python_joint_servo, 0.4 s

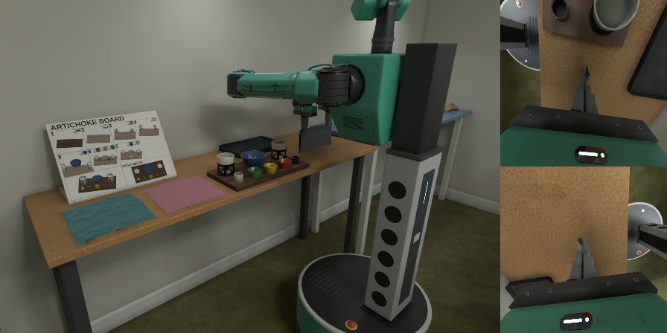R joints 85 58 -93 131 83 -87 -16, 429 -231 141, 0 -1 -100, -100 2 0, 2. L joints 88 14 -95 113 85 -86 9, 430 -42 141, 0 0 -100, 100 0 0, 2. Torso joints 634. Base. Camera -587 1143 523, 72 -60 -35, -64 -77 -1
right.servo_j([1.480, 1.004, -1.619, 2.281, 1.444, -1.514, -0.271])
right.gripper.move(0.002)
left.servo_j([1.529, 0.242, -1.660, 1.964, 1.489, -1.496, 0.161])
left.gripper.move(0.002)
torso.move(0.634)
base.move(0.000, 0.000, 0.000)

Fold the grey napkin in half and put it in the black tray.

right.servo_j([1.510, 1.007, -1.590, 2.285, 1.493, -1.543, -0.274])
right.gripper.move(0.003)
left.servo_j([1.554, 0.243, -1.631, 1.969, 1.525, -1.521, 0.162])
left.gripper.move(0.000)
